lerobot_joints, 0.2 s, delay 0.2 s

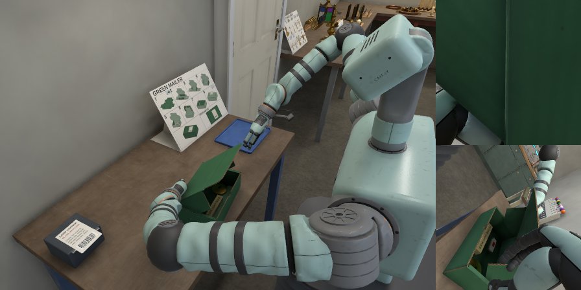R joints 127 85 -147 122 -11 20 62, 415 -234 188, 27 9 -96, 9 99 12, 22, tips 13 22 104, 18 57 105, 3 57 105. L joints 77 37 -98 73 42 15 -12, 600 4 67, 65 -31 -70, 15 95 -28, 22, tips 13 -22 104, 18 -56 106, 4 -57 105. Torso joints 256. Base. Camera 105 578 804, 39 -71 -58, -88 -48 0
{"right_j1.pos": 126.6, "right_j2.pos": 85.0, "right_j3.pos": -146.7, "right_j4.pos": 122.5, "right_j5.pos": -10.8, "right_j6.pos": 20.0, "right_j7.pos": 61.5, "right_grip.pos": 27, "right_thumb_x.pos": 13.2, "right_thumb_y.pos": 21.9, "right_thumb_z.pos": 104.4, "right_index_x.pos": 17.9, "right_index_y.pos": 56.6, "right_index_z.pos": 105.0, "right_middle_x.pos": 3.2, "right_middle_y.pos": 56.6, "right_middle_z.pos": 105.1, "left_j1.pos": 77.0, "left_j2.pos": 37.1, "left_j3.pos": -97.6, "left_j4.pos": 72.7, "left_j5.pos": 41.6, "left_j6.pos": 14.8, "left_j7.pos": -12.1, "left_grip.pos": 27, "left_thumb_x.pos": 12.7, "left_thumb_y.pos": -21.8, "left_thumb_z.pos": 104.5, "left_index_x.pos": 17.7, "left_index_y.pos": -56.4, "left_index_z.pos": 105.8, "left_middle_x.pos": 3.5, "left_middle_y.pos": -56.7, "left_middle_z.pos": 105.2, "t1.pos": 255.5, "forward.pos": 0.0, "left.pos": 0.0, "turn_left.pos": 0.0}

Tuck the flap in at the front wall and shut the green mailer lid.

{"right_j1.pos": 131.2, "right_j2.pos": 75.1, "right_j3.pos": -143.1, "right_j4.pos": 118.8, "right_j5.pos": -23.1, "right_j6.pos": 43.9, "right_j7.pos": 96.8, "right_grip.pos": 28, "right_thumb_x.pos": 13.0, "right_thumb_y.pos": 22.0, "right_thumb_z.pos": 104.4, "right_index_x.pos": 17.5, "right_index_y.pos": 56.8, "right_index_z.pos": 104.7, "right_middle_x.pos": 3.2, "right_middle_y.pos": 56.1, "right_middle_z.pos": 105.1, "left_j1.pos": 76.9, "left_j2.pos": 36.9, "left_j3.pos": -97.6, "left_j4.pos": 72.4, "left_j5.pos": 41.5, "left_j6.pos": 15.0, "left_j7.pos": -12.2, "left_grip.pos": 27, "left_thumb_x.pos": 12.6, "left_thumb_y.pos": -22.5, "left_thumb_z.pos": 104.5, "left_index_x.pos": 17.6, "left_index_y.pos": -55.7, "left_index_z.pos": 105.6, "left_middle_x.pos": 3.6, "left_middle_y.pos": -56.3, "left_middle_z.pos": 105.2, "t1.pos": 256.5, "forward.pos": 0.1, "left.pos": 0.0, "turn_left.pos": 0.0}
